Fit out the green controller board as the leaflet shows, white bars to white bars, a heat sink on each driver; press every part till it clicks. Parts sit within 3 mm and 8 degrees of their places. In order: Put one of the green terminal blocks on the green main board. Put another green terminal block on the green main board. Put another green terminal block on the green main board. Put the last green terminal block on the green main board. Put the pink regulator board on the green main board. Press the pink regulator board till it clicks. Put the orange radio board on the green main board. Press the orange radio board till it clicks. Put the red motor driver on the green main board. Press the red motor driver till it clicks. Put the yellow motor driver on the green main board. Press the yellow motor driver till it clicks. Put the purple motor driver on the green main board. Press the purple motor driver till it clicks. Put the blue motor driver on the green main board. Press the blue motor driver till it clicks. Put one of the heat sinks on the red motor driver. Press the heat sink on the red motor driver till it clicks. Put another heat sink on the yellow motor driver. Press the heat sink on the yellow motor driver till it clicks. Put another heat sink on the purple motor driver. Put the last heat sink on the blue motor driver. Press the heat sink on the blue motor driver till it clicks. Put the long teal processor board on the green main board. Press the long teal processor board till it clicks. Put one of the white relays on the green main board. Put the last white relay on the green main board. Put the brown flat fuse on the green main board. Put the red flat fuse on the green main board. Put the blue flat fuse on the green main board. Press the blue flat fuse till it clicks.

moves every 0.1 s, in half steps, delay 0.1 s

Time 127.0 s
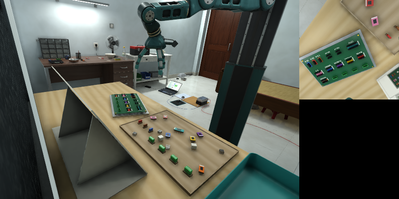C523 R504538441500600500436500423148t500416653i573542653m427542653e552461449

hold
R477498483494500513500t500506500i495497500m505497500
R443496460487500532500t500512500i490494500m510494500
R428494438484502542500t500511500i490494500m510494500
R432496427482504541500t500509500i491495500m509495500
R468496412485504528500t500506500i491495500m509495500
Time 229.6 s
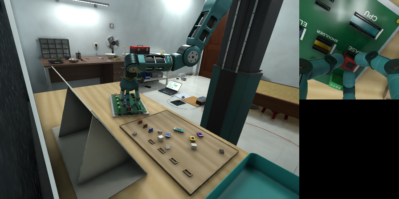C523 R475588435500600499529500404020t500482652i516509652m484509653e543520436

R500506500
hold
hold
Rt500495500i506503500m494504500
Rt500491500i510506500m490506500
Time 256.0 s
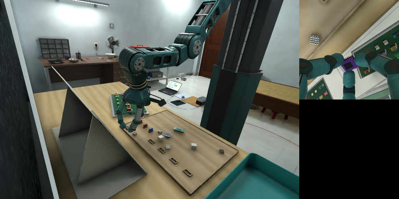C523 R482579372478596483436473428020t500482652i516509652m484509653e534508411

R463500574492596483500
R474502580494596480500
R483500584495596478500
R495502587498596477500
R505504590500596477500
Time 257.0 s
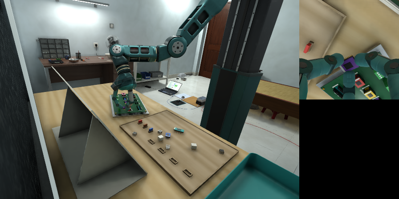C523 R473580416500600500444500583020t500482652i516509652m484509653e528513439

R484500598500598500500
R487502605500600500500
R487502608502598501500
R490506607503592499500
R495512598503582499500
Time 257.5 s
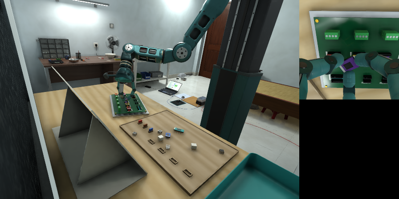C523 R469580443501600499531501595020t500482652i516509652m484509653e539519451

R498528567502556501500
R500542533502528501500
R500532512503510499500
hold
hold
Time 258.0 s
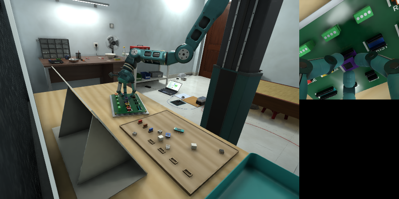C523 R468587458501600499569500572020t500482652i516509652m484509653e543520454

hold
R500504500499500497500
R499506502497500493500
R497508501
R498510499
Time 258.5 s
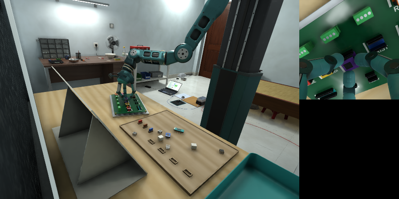C523 R468588458503600498569499572020t500482652i516509652m484509653e541519455

R500508500
R500506500
hold
hold
hold
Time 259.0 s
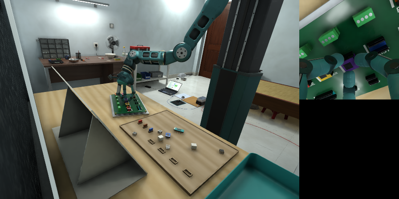C523 R468589458504600498569499573020t500482652i516509652m484509653e540519455

Rt500488500i508505500m492505500
Rt500487498i508505499m491505499
Rt500488498i508505499m491505499
Rt500496500i503502500m496502500
Rt500503501i499499501m501500500
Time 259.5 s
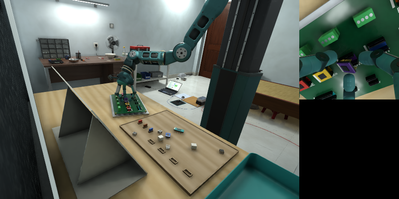C523 R468590458504600498569499573038t500470651i522513651m476514652e540519455

Rt500505502
Ri497498501m502499500
hold
Rm501499500
hold
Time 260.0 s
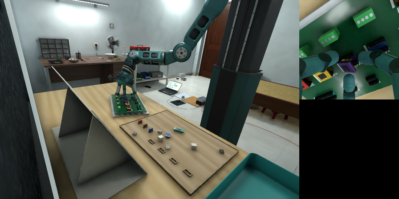C523 R468590458504600498569499573034t500474652i520512652m477513652e540519455

hold
R500482500t500505500i496498500m504498500
R501464498500502500500
R502468497502514501500t500505500i496498500m504498500
R503482492502528501500t500505500i496498500m504498500
R504492493502534501500t500505500i496498500m504498500
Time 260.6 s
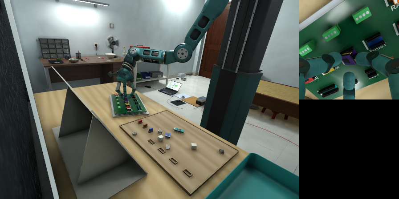C523 R468584458503600498572499570025t500479652i517510652m481511652e542520454

R501496498502536504500t500505500i496497500m504498500
R500500500502536504500t500505500i496497500m504498500
R500498500502534504500t500505500i496497500m504498500
R500500500502534501500t500505500i496498500m504498500
R500500500502534501500t500503500m504498500
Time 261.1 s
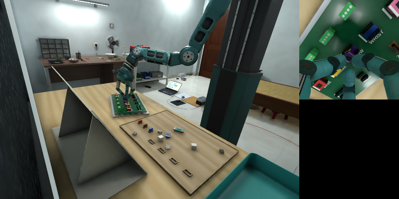C523 R468583457501600499590500543011t500487653i511506653m487508652e548522451

R501504498502522501500t500502499i497498498m503498499
R501506498t500506497i491495495m508495496
R500510500t500500501i500500501m502499500
R499512502t500499501i502501501m500500501
R499512502
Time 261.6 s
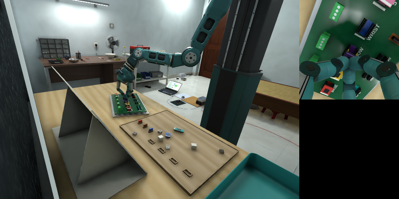C523 R468585457500600500596500528001t500491652i507504652m492505651e550523450

R500510500
R500510500
R500510500
R500512500
R501514498i501500501
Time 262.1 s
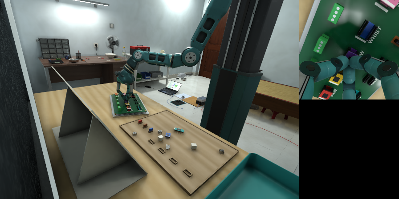C523 R468587457500600500596500528002t500490653i508505652m492505652e550523450

R501520498
R501526498
R500526500i501501502
R502520501m500500501
R500510500i503501503
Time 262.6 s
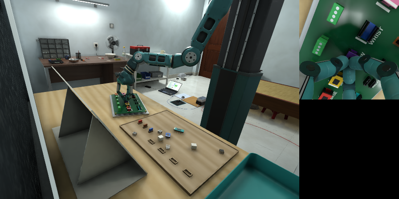C523 R468588457499600500596501528001t500490653i507504651m492505651e549523450

R500502500m499501502
R500490500
R502480501i504502502
R502470501i501501500
R503468499i499500499m500500499
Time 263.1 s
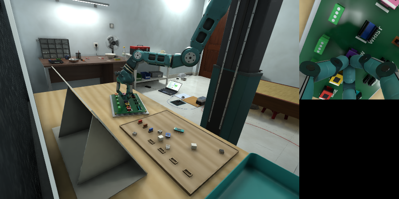C523 R468586457500600500596500529004t500490653i509505654m491505653e550523450

R501480498
hold
hold
hold
hold
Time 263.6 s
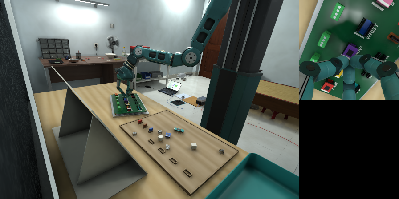C523 R468582457500600500596500528003t500490653i509505653m491505652e550523450

R499490483500482500500t500495500i504502499m496503500
R497484463500460500500t500489500i509505499m491505500
R495488443500438500500t500485500i513507500m488507500
R495498429500420500500
R497500422500410500500t500495500
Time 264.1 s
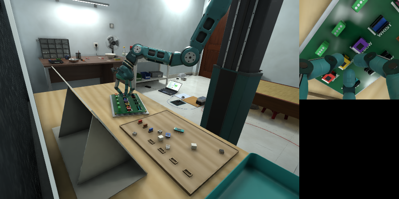C523 R468580450500600500585500552022t500480653i516509652m484509652e548523449

R498500421498404499500
R500500420498402499500
R504500422498400499500
R506500426498402499500
R507500429498402499500
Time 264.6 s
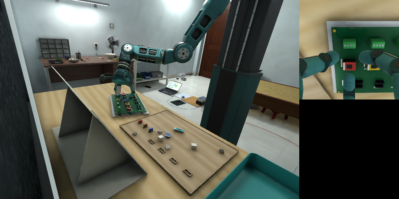C523 R468580430499600501514499599034t500475653i522513653m479512652e536518446

R510500431498402499500
R512498435498402499500
R513498437500402500500
R514498440500402500500
R511500441500402504500
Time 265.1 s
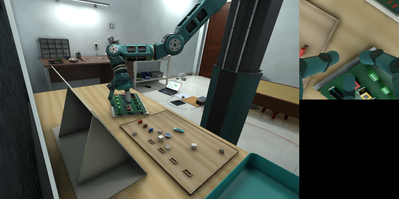C523 R470580412499600500431499572034t500475653i522513653m479512652e522508436

R506498440499402509500
R503498438500402512500
R503496438500402512500
R506498440500402514500
R510498443500402514500
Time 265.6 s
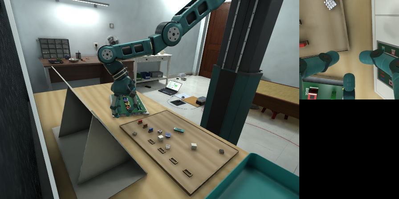C523 R472580396492600497401492491034t500475653i522513653m478512652e516498420

R518498448503404514500
R525498452506404513500
R539500461508402510500
R549500467511402505500
R563502483515404498500
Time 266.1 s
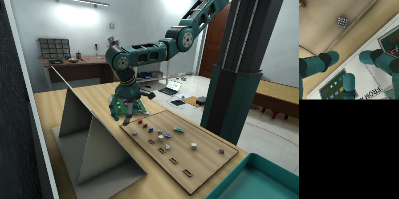C523 R478579382487599490447485417034t500475653i522513653m478512652e528504411

R570504497519404493500
R574504506518404490500
R573502508515404491500
R568502505510402495500
R561502500507402497500
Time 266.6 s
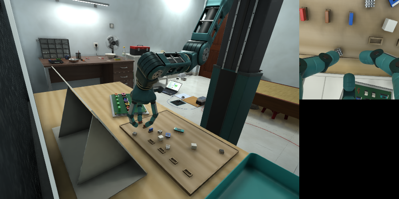C523 R496580381498600498532499405034t500475653i522513653m478512652e547516414

R557502500503402499500
R554500501501402498500
R556500504498402499500
R557502507498402499500
R556510512500406500500
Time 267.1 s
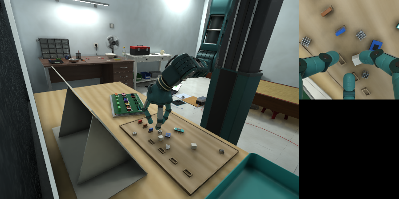C523 R511580381500600500594500467034t500475653i522513653m478512652e565525430

R551520513500416500500
R538534512498440499500
R522542509498464499500
R510530504498484499500
R503512502
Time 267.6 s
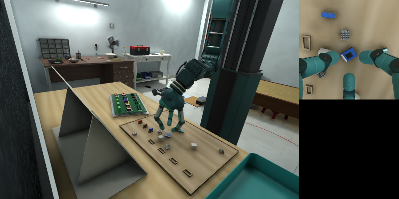C523 R523586384500600500595500530034t500475653i522513653m478512652e575527445

R500502500500500500500
hold
hold
R500510500
R500520500
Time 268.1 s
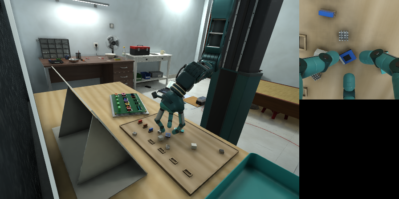C523 R523588384500600500595500532034t500475653i522513653m478512652e575527445

R500522500
R498520499
R500516500
R500510500
R499506502
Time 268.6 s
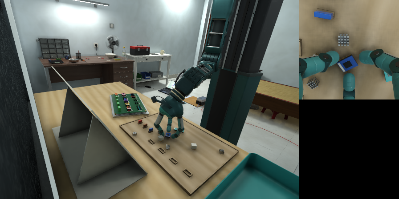C523 R523593384500600500595500532034t500475653i522513653m478512652e575527445

hold
R500500500
hold
Rt500508500i492495500m506496500
hold
hold
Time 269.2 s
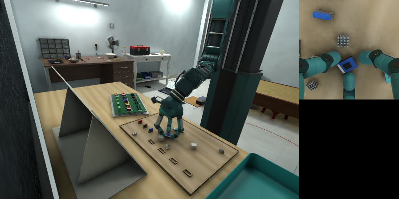C523 R523594384500600500595500532026t500479653i519511653m481511652e575527445

Rm503498500
Rt500503498i498499499m505497499
Rt500504498i496498499m506496499
Rt500505497i495497498m508496497
Rt500506498i494497498m509495496
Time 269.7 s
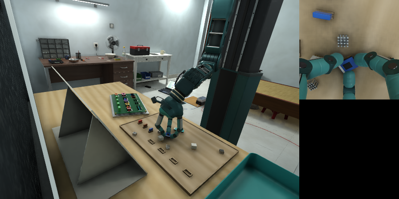C523 R523594384500600500595500532020t500481653i515509653m483510654e575527445

Rm509495495
Rt500507498i494496497m510494494
hold
hold
R500492500
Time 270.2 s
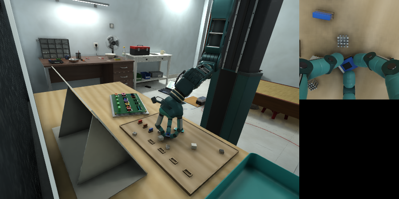C523 R523594384500600500595500532019t500482653i514508653m484509653e575527445

R500484500
R498464499500502500500
R492448497500510500500
R473446495500540500500
R451454491501570498500
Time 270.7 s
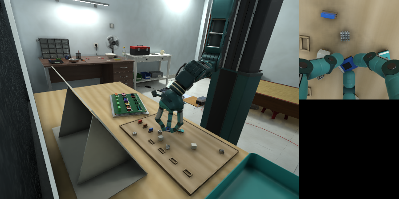C523 R522585384500600500597501526019t500482653i514508653m484509652e575527445

R437472491501590498500
R432490495502598501500
R433498501502598501500
R436498508502598501500
R439498511500600500500
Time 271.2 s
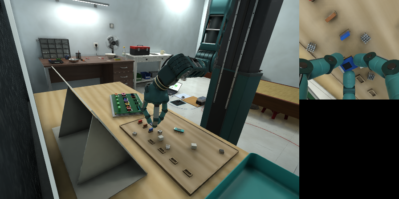C523 R505580383500600500584500446019t500482653i514508653m484509652e562524428

R439498514500600500500
R437498515499598502500
R432498514494598506500
R424498512488596509500
R422498512484596511500
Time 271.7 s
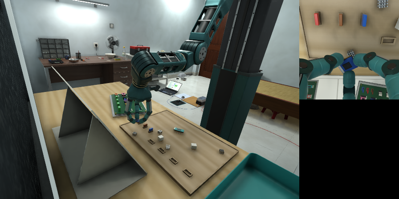C523 R488580386497600497509497400019t500482653i514508653m484509652e543515415

R425496522485596509500
R432496533487598506500
R444498545488598500500
R458500556492598495500
R471500565495598490500
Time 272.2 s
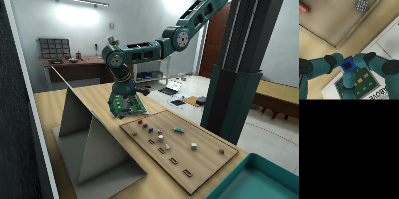C523 R470580394487599493428485432019t500482653i514508653m484509652e523503416

R482500571496598488500
R488500575497598486500
R495502577497598486500
R497502576498598487500
R499502577500598488500
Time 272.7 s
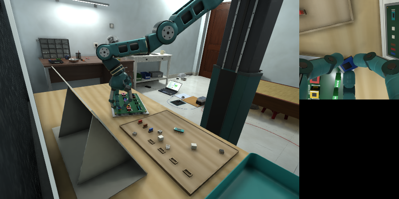C523 R467580414495600499401495515019t500482653i514508653m484509652e513498429

R495500577498598492500
R492500580499598494500
R490500584499598497500
R489500585500598500500
R493502587502598501500
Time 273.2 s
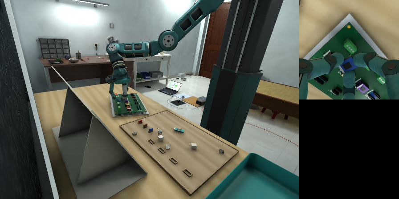C523 R465580435500600499451501587019t500482653i514508653m484509652e519506446

R495502591502598501500
R498500593500598500500
R499500596500598500500
R503506594502594501500
R504512588502584501500
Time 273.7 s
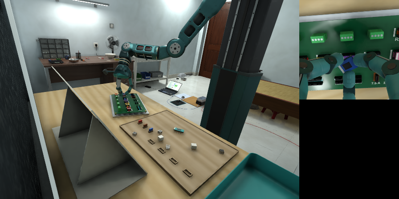C523 R463580460500600499538501592019t500481653i514508653m484509652e532514457

R505528560502556501500
R503542530502528501500
R502534508
R499512502
hold
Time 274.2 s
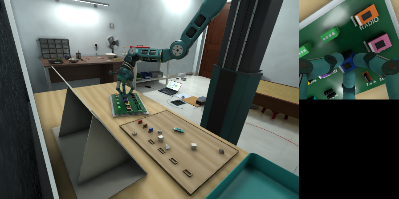C523 R464587471500600500568500573019t500481653i514508653m484509652e537517460

hold
R503502499500500504500
R503506499497500508500
R502508501
R500508500
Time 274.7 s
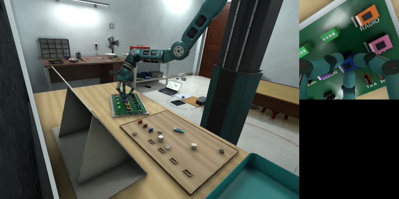C523 R464588471496600499568503573019t500481653i514508653m484509652e539517460

R500508500
R500508500
hold
hold
hold
Rt500488500i508505500m492505500
